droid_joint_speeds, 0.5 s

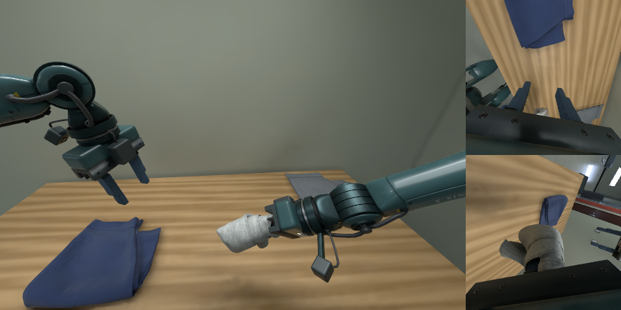R joints -43 136 28 134 -107 -6 -99, 380 -62 1023, 27 79 -55, -36 61 70, 3. L joints 117 50 -95 107 -69 89 124, 434 179 1116, 10 -15 -98, 90 -41 15, 50. Torso joints 393. Base. Head -5 28. Camera 120 -8 1350, 88 -7 -46, -8 -100 0

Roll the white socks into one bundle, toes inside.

[-0.20, -0.03, 0.22, 0.14, 0.17, 0.10, 0.03, 1.00, 0.00, 0.00, 0.00, 0.00, 0.00, 0.00, 0.00, 0.54, 0.000, 0.000, 0.000, 0.000, 0.00, 0.00]
